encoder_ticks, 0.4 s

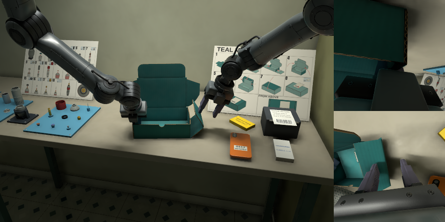R joints -34 40 -11 103 -32 -27 -111, 236 -284 82, 27 30 -91, -8 -94 -33, 50. L joints 29 11 -118 75 29 -64 -93, 286 -5 31, 58 -4 -81, 8 100 1, 13. Torso joints 728. Base. Camera -628 -66 543, 89 -6 -46, -8 -100 -2
1665,2506,1919,3220,1688,1740,790,50,2373,2171,700,2898,2378,1324,994,13,728,0,0,2048

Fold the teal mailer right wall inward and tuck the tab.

1649,2446,1887,3221,1775,1791,725,50,2369,2166,700,2888,2378,1323,995,0,728,0,0,2048
